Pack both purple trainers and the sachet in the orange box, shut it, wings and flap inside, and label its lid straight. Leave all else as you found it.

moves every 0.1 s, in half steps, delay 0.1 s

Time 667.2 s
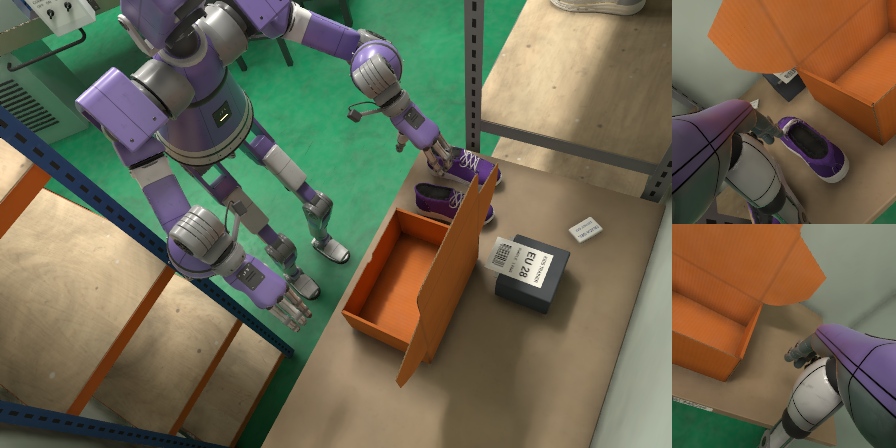C559 R424718332500600500577500436096t515488623i521606624m504606625r487607622e367730366 L494737416500600500423500564096t515512623i521394624m504394625r488393622e468727496

hold
R508502515499492501500t500506501i500494501m500494500r500494500e492500497 L500498516500504500500
R519506539496478501500t500511501i500489501m500488500r500488500e478498490 L499494538501508501500
R531512566493464501500t500508501i500491501m500488500r500488500e467496487 L499488565501514501500
R540516585493454501500t500506500i500495500m500495500r500495500e464492481 L498484585501518501500
R544518598491448502500t500501500i500499500r500497500e470484475 L498482598501522501500
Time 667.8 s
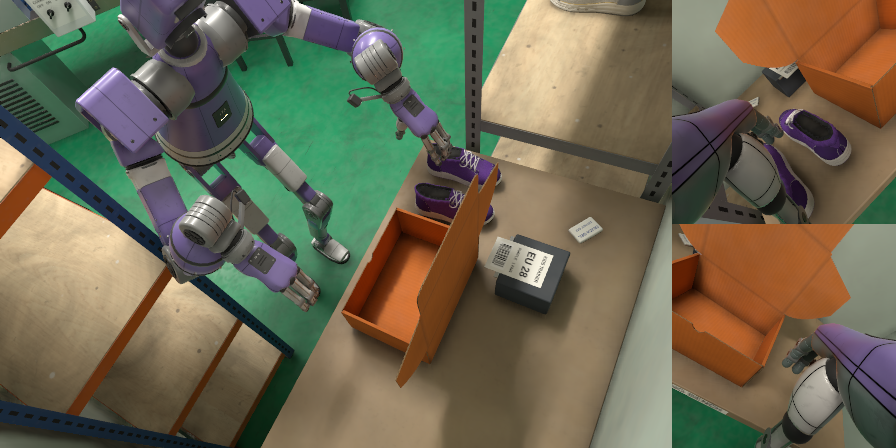C559 R429720341499600496587498451082t515497624i521595626m504595625r487595622e363729364 L494735425500600501428499570096t515512623i521394624m504394625r488393622e468726504

R545518599491446502500t500510501i500495501m500498500e483480478 L497484599503522503500
R500500500501498499500t500503500i500498500 L498502480500496500500
R501504504t500508501i500497500
Rt501516500i500492500m500495500
Rt501527498i500485500m500492500 L500500500
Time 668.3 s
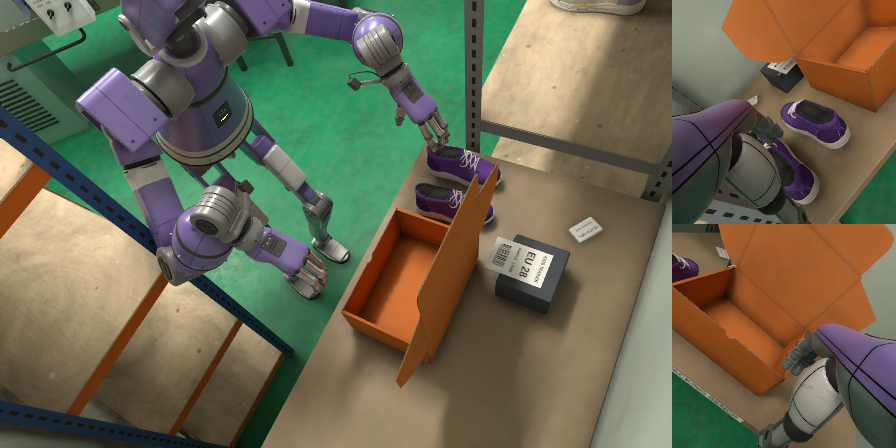C559 R431721346499600494592498461072t515505625i521591626m504593625r488593622e360728363 L494734431499600501432499573096t515512623i521394624m504394625r488393622e467723513

Rm500492500
Rt499485499i500507499m500502500r500498500
Rt499475501m500506500r500499500
hold
Ri500505500r500501500
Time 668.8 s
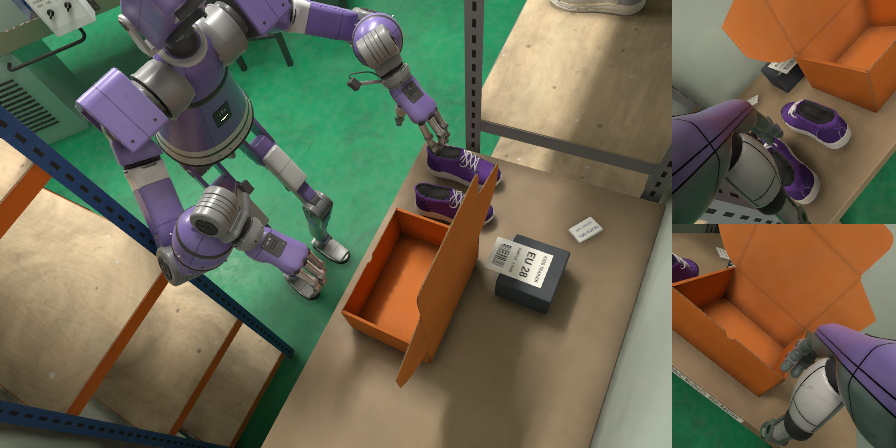C559 R431721347500600494592498461068t515506625i521590625m504591625r488592622e360728363 L493734431499600501432499573096t515512623i521394624m504394625r488393622e467723513

hold
E496499
E478497
E449494
E416490
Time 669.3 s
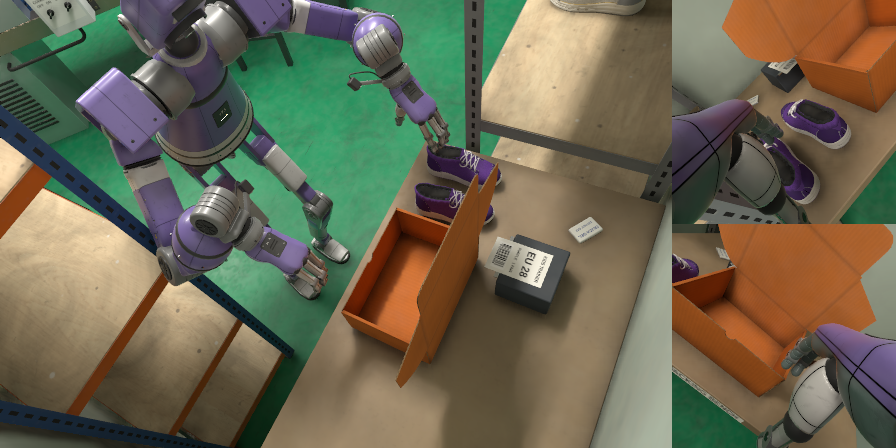C559 R431721347500600494592498461076t515501625i521593626m504592625r488593622e360728363 L493734431499600501432499573096t515512623i521394624m504394625r488393622e467723513

E385486
E363483
E351481
E350481
E361482
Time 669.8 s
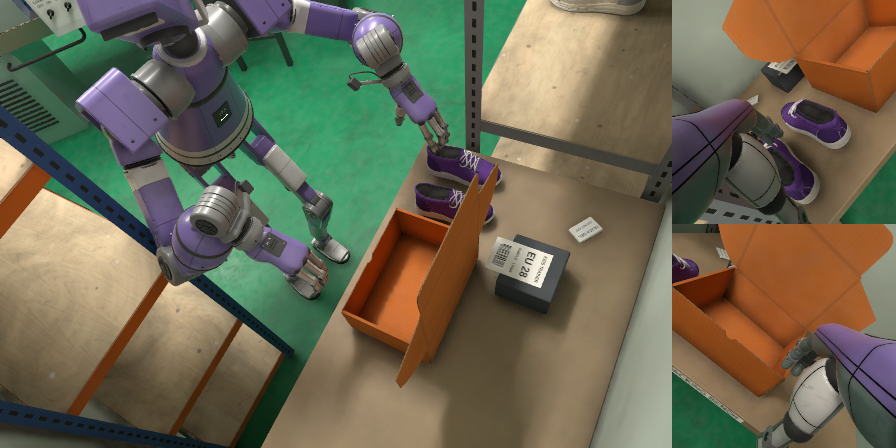C559 R431721347500600494592498461076t515501625i521593626m504592625r488593622e360728363 L493734431499600501432499573096t515512623i521394624m504394625r488393622e467723513

E383485
E414489
hold
hold
hold
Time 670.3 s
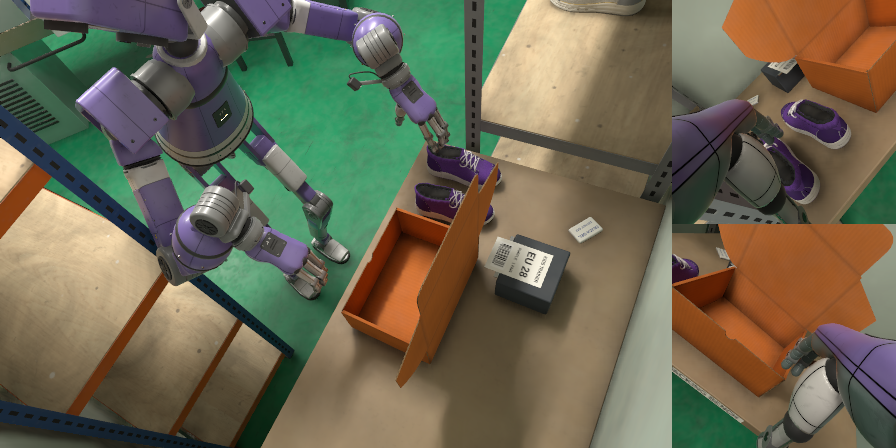C559 R431721347500600494592498461076t515501625i521593626m504592625r488593622e360728363 L493734431499600501432499573096t515512623i521394624m504394625r488393622e467723513

hold
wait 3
E502500
E517501
E544503
E577505
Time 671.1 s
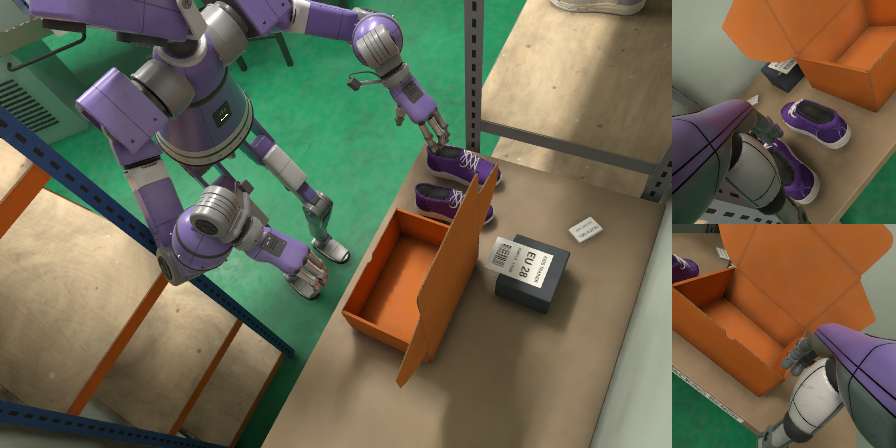C559 R431721347500600494592498461076t515501625i521593626m504592625r488593622e360728363 L493734431499600501432499573096t515512623i521394624m504394625r488393622e467723513

E609506
E634507
E649508
E651509
E642508
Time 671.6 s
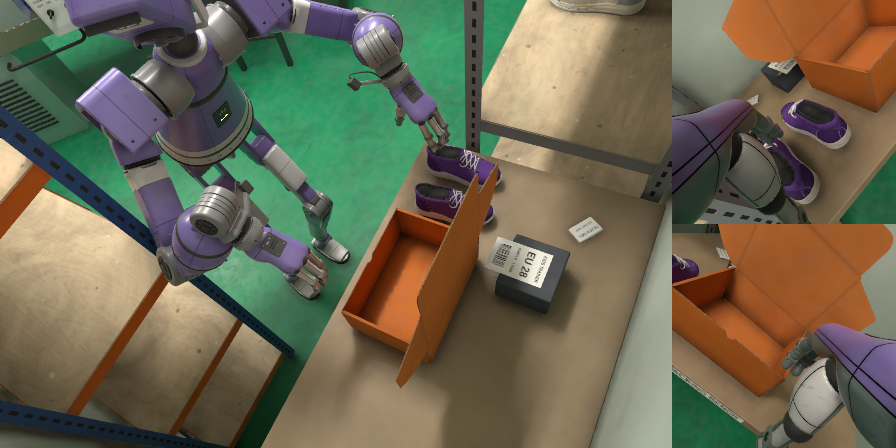C559 R431721347500600494592498461076t515501625i521593626m504592625r488593622e360728363 L493734431499600501432499573096t515512623i521394624m504394625r488393622e467723513

E621507
E592505
E557503
hold
hold
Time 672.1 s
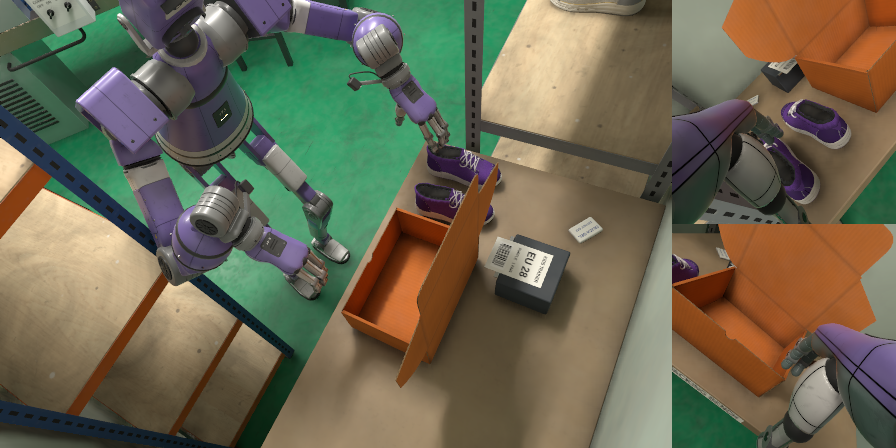C559 R431721347500600494592498461076t515501625i521593626m504592625r488593622e360728363 L493734431499600501432499573096t515512623i521394624m504394625r488393622e467723513

hold
hold
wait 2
B501500501
B508498509
B522494524
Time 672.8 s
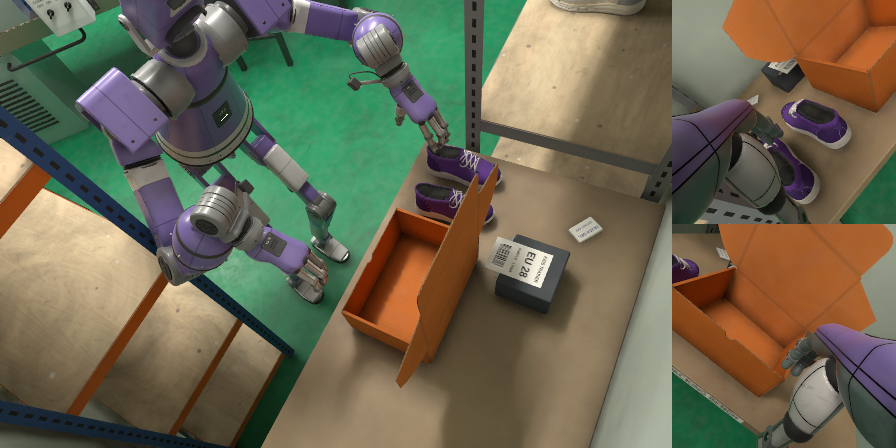C559 R432721347500600494592498461076t515501625i521593626m504592625r488593622e360728363 L494734432499600501431499573096t515512623i521394624m504394625r488393622e467723513

B535490538
B541489542
B535490536
B519495519
hold
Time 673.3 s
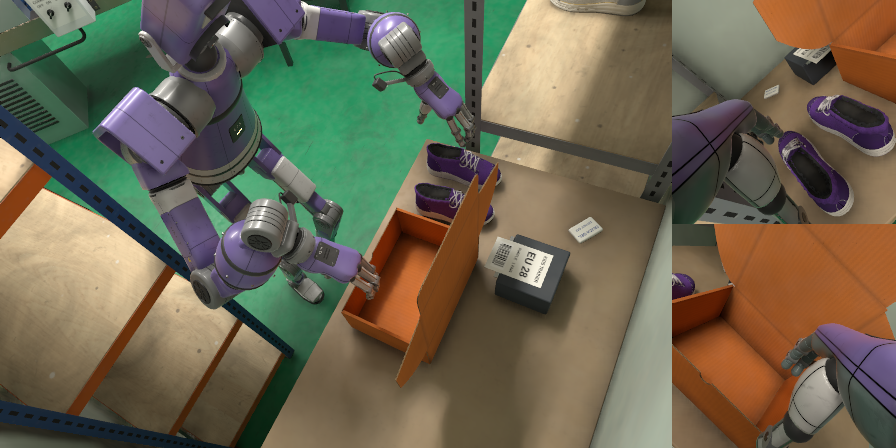C559 R457722341500600495596499473076t515501625i521593626m504592625r488593622e382728349 L508734432499600501423498564096t515512623i521394624m504394625r487393622e471723511

hold
hold
hold
hold
hold
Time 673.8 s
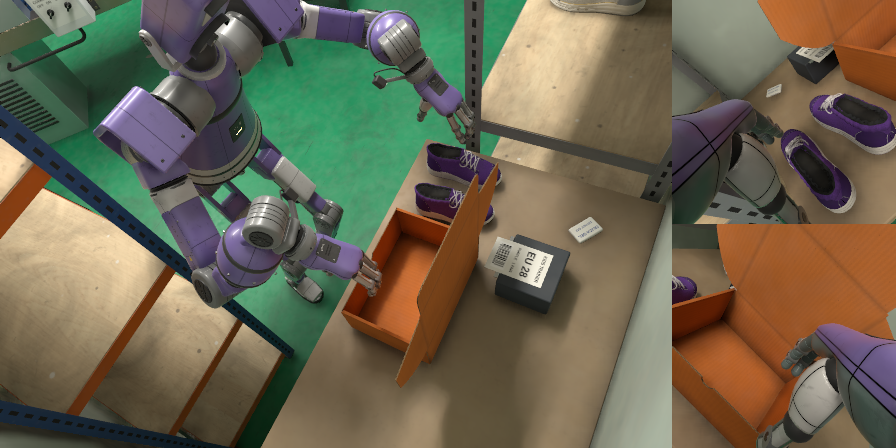C559 R457721342500600494596498473076t515501625i521593626m504592625r488593622e384728349 L507734433499600501423499564096t515512623i521394624m504394625r488393622e471723511

hold
R510504522497488495500e489502498 L488496522500512500500
R521508546494476487500e481504496 L475492546499524498500
R530512569492464484500e483512507 L461488572497534499500
R534514586491454482500e495520518 L454486586497540499500
